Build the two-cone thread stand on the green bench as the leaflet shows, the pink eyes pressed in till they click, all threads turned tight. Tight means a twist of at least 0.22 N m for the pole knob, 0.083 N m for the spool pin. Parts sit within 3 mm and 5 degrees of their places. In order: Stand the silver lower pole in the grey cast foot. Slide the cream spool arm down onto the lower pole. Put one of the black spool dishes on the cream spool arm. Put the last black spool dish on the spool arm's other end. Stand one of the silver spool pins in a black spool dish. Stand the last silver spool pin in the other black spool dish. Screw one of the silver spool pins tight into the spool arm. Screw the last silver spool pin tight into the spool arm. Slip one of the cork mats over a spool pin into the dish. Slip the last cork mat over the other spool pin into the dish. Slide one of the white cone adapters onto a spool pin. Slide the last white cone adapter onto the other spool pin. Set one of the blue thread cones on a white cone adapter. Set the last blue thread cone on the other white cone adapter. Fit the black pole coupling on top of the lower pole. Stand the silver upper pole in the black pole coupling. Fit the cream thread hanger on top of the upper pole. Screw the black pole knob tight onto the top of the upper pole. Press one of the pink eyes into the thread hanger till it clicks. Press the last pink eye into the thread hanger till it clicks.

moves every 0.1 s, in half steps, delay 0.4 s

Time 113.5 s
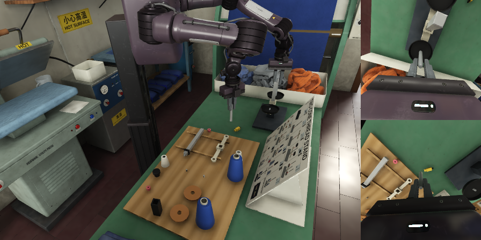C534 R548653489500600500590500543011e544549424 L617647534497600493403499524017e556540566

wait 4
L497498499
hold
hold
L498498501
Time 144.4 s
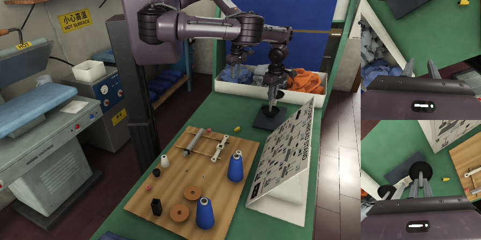C534 R597644494500600501413500451011e548550443 L565640553500600500416500446035e536534611

R497502497500612500500e502506512
R497502497500612500500e502504512
R497502497500612500500e502502512
R497502497498614501500e498508513
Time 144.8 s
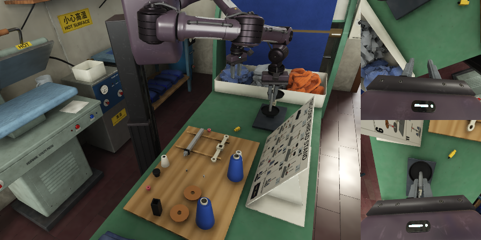C534 R597644494501600501406500534011e548549443 L565640553500600500416500446035e536534611

R495502498498608501524
R495502498500584500500
R497504497500556500500
R497502497498528501500
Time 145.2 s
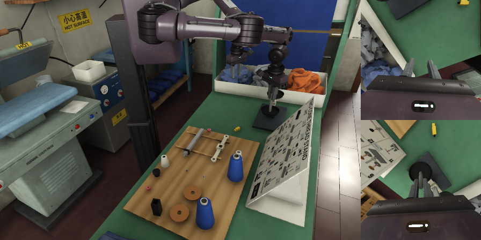C534 R597644494501600501463499593011e548549443 L565640553500600500416500446035e536534611

hold
L497498499
R495498498
hold
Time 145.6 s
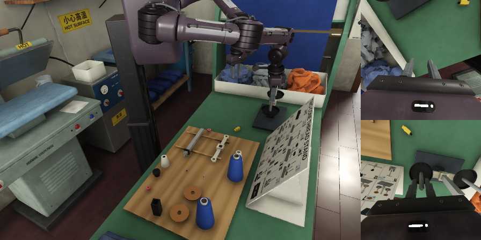C534 R597645493501600500525500597028e548553442 L565640553500600500416500446035e536534611

hold
hold
R497498499500478500500
R497498499500452500500e504486511
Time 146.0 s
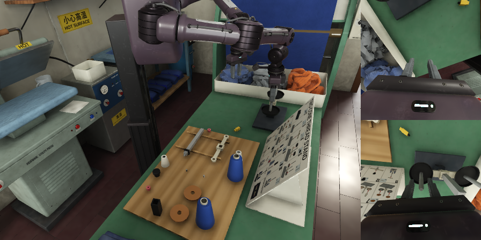C534 R597645494500600499529500596035e548553443 L565640553500600500416500446035e536534611

R497498499500424500500
R495498498500402500500
R497498497500394500500
R499498496500392500500e503474514
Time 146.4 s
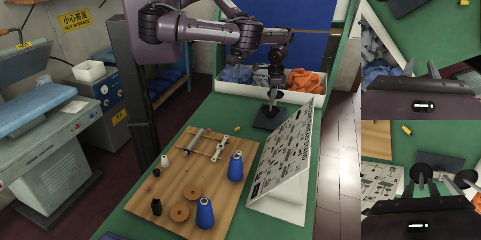C534 R597645494500600499517500599035e548553443 L565640553500600500416500446035e536534611

R497498499500390500500
R497498499500390500500
R497498497500390500500e504474518
R497498497500390500500
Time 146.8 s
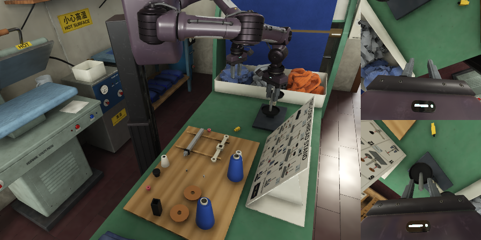C534 R597645493501600500447500585035e548548443 L565640553500600500416500446035e536534611

R495498498500390500500
R497498497500390500500
R497498499500392500500e499488520
R497498499500392500500e502502510
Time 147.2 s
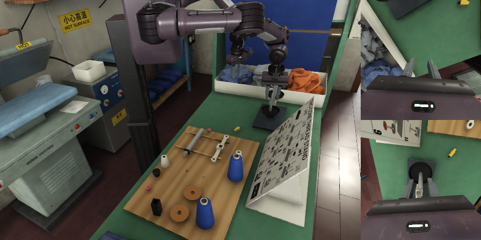C534 R597645494500600500401500517035e549542446 L565640553500600500416500446035e536534611

R497498497500390500500e502504506
R497498497500390500500e501504508
R497498499499390498500e502506506
R497500497499390498500e498508507
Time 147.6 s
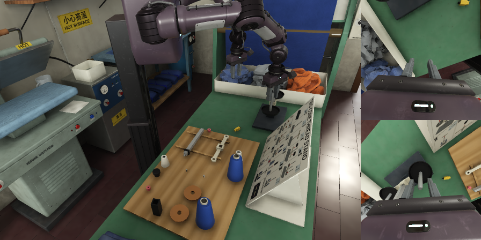C534 R597645494499600500421500439035e549537449 L565640553500600500416500446035e536534611

R495500498500390500500e500504506
R497498499500390500500e502506506
R497498499500390500500e501502508
R497498497500392500500e500502506
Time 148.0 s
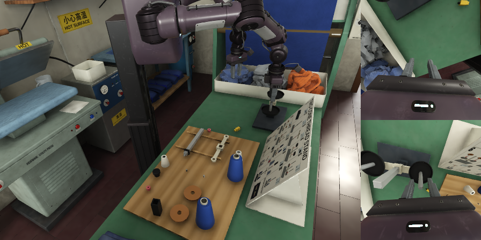C534 R597645494500600500493500400035e549537449 L565640553500600500416500446035e536534611

R495498498500390500500e498504507
R497498497500390500500e501506504
R497498497500390500500e498506507
R497498497500390500500e501506504
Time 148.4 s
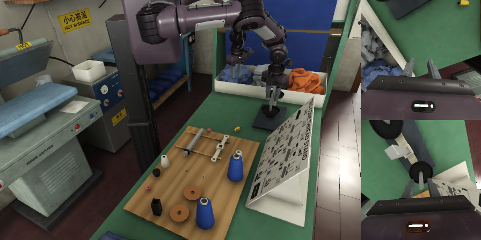C534 R597645494500600500569500428035e549537449 L565640553500600500416500446035e536534611

R497498499500390500500
R499498496500396500465
R497500497500418500500
R496498499500446500500
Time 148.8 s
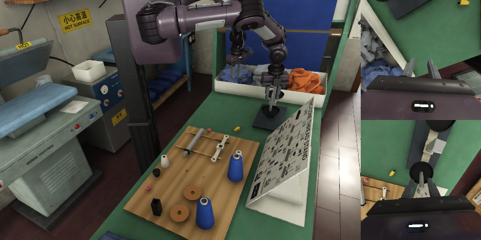C534 R596645494500600500600500503035e549536449 L565640553500600500416500446035e536534611

R497498497500474500500
R497498497
R497498497
hold
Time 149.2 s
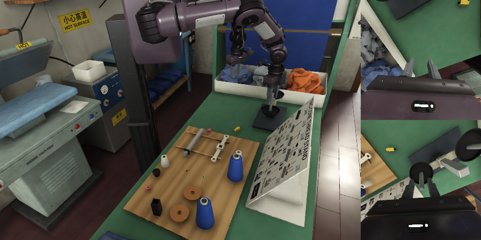C534 R597645494500600500575500566027e549533451 L565640553500600500416500446035e537534611

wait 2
R497498497500522500500
R497498497500550500500
R497498497500580500500
R497500497500602500500
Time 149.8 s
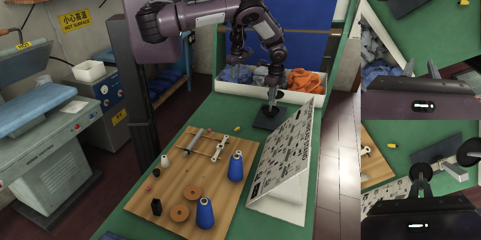C534 R597645494500600500570500571011e549532451 L565640553500600500416500446035e537533611

R497500497500612500500
R497498497500614500500
R497498497500614500500
R497500497500614500500
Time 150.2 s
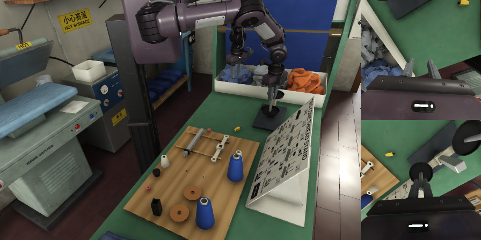C534 R596645494500600500591500542011e549535450 L565640553500600500416500446035e537533611

R497500497499614498500
R497498497500614500500
R495498498500614500500
R497500497500614500500e499518504
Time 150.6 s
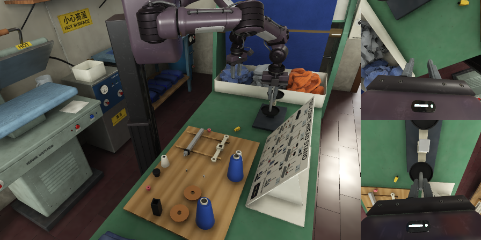C534 R597645494499600500591501459011e549542446 L565640553500600500416500446035e537533611

R497500497500614500500e500508506
R497498497500614500500e500508506
R497498499498614501500e498504511
R497500499500614500500e502500512
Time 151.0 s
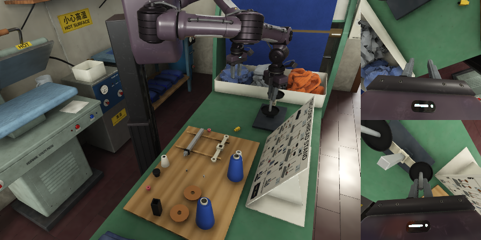C534 R597645494500600500527500404011e548548444 L565640553500600500416500446035e537533611

R495500498500614500500e500502506
R495500498500616500500e501504508
R497500499500614500500e499502509
R497500499500614500500e502502512
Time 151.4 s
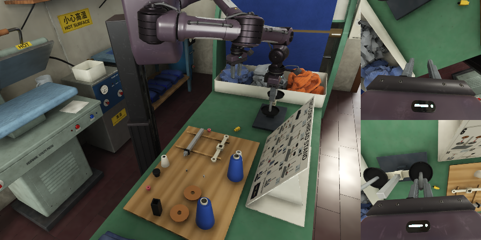C534 R597645493500600501453500412011e548550444 L565640553500600500416500446035e536534611

R497500497500614500500e500504506
R497500497500614500500e501504508
R497500497500616500500e502506510
R497500497500610500524e502504510
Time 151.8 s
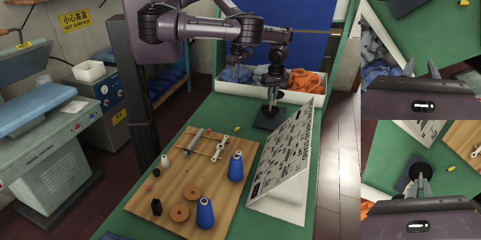C534 R597645494500600501401500490011e548550443 L565640553500600500416500446035e537534611

R495500498500586500500
R497500497500556500500e502502512
R497500497500528500500
hold
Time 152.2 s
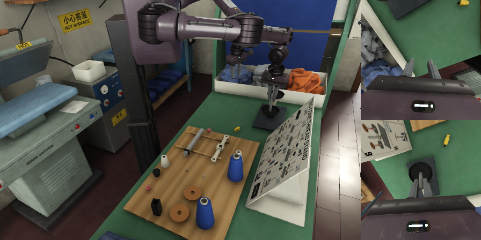C534 R597645494500600501428500570011e548550443 L565640553500600500416500446035e536534611

hold
hold
hold
hold
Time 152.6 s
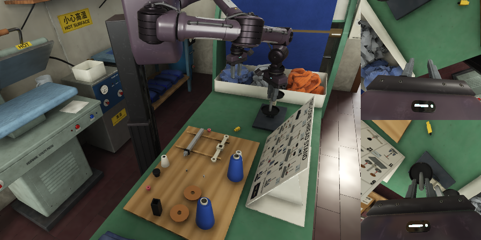C534 R597645493501600500467500594028e548550443 L565640553500600500416500446035e536534611

R497498499500478500500
R497498499500450500500
R497498499500420500500
R497498497500398500500
R497496497500388500500e504470518
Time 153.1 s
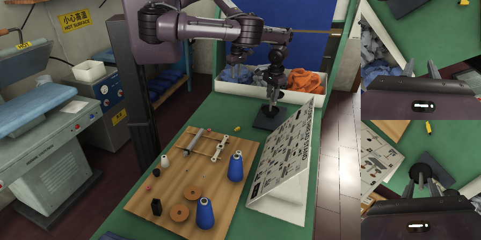C534 R597645493500600500465500594035e548550443 L565640553500600500416500446035e536534611

R497498497499386498500
R497498497499386498500
R497498497500386500500
R497498499500386500500e499470526
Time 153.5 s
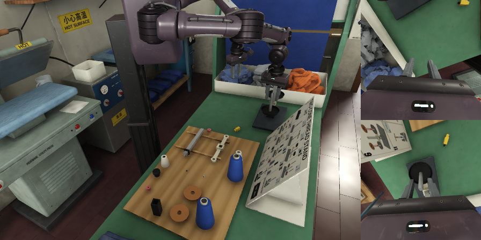C534 R597645494500600501416500554035e549547444 L565640553500600500416500446035e536534611

R497498499500386500500e501480521
R497498499500386500500e502498512
R497498497500386500500e501502508
R497498497500386500500e501504508
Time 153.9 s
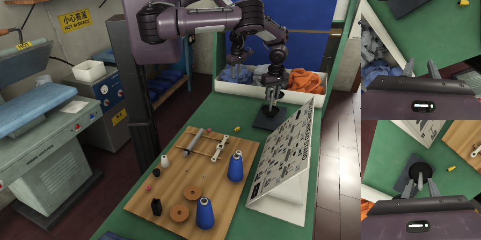C534 R597645494500600501405500470035e549540446 L565640553500600500416500446035e536534611

R497498497500386500500e502508506
R497498497500386500500e502508506
R496498499500386500500e503504508
R496500499500384500500e503502508
